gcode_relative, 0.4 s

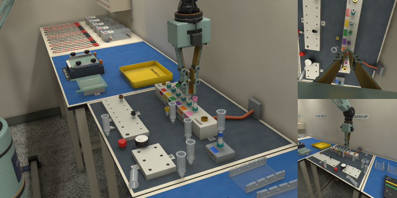R 779 -257 126, -1 0 -100, 100 1 -1, 15. Base. Camera 307 -1204 600, 29 85 -44, 93 -35 -7

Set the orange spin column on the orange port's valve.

G91 G1 X0.2 Y0.0 Z-7.5 A0.0 B0.0 C0.0 S11.2
